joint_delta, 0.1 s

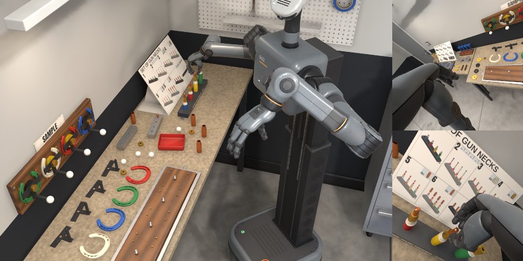R joints -48 24 45 110 44 -53 10, 144 -688 1016, -1 0 -100, 67 -75 0, 18, tips 17 29 123, 25 65 125, 6 64 125, -13 40 66. L joints 14 84 27 123 86 -97 34, 472 381 1430, 0 0 -100, -100 0 0, 96, tips 17 13 122, 29 -106 123, 6 -107 125, -18 -107 121. Torso joints 857. Base. Camera 1051 1259 2318, -33 -71 -63, -90 44 -3

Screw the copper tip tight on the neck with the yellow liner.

R457590522424805511151499t500500500i500501501m500501500r500500500 L500501497500499502500500 T501 B500500500
